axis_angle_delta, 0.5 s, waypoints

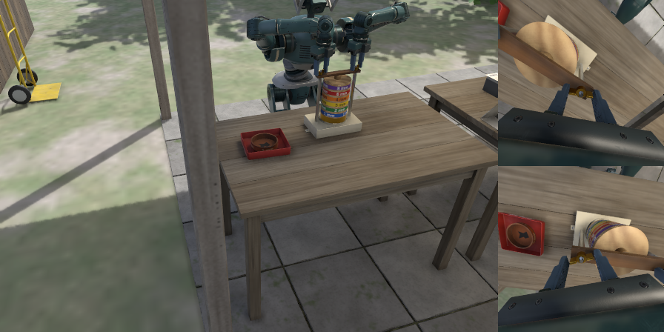R 427 -110 309, -1 0 -100, -37 93 0, 48. L 426 67 308, 0 0 -100, -38 93 0, 42. Base. Camera 1970 -870 1014, -78 21 -59, 27 96 -2

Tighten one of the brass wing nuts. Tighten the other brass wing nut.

right position: 0.0 0.0 0.0; rotation: -0.85 0.19 -0.48 0.2; gripper: 3.1
left position: 0.0 0.0 0.0; rotation: 0.45 -0.12 -0.89 0.2; gripper: 3.1
base: 0.0 0.0 0.0
